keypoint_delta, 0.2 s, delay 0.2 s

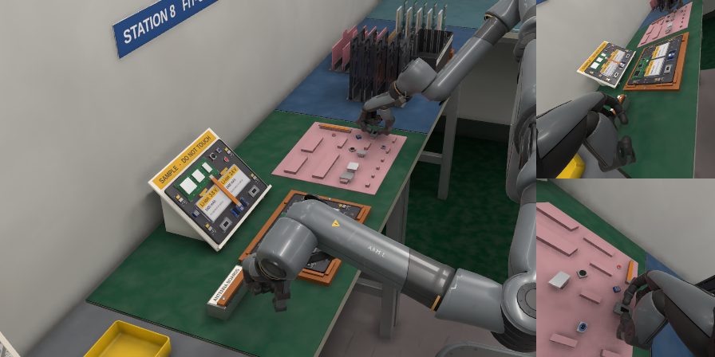R 261 858 1583, -1 100 0, -81 -1 58, 4, tips 17 31 107, 25 60 108, 6 44 71, -13 40 63. L -31 793 851, 0 100 1, 42 0 -91, 9, tips 17 -28 107, 26 -64 109, 6 -44 74, -13 -40 66. Base. Camera 869, -3 53 85, 100 5 0

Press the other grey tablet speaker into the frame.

R500499500496500503503500497t501506498i500494498m500500495r500500495 L500500500502501496498501504t500500500i500500500m500500500r500500500 B500500500
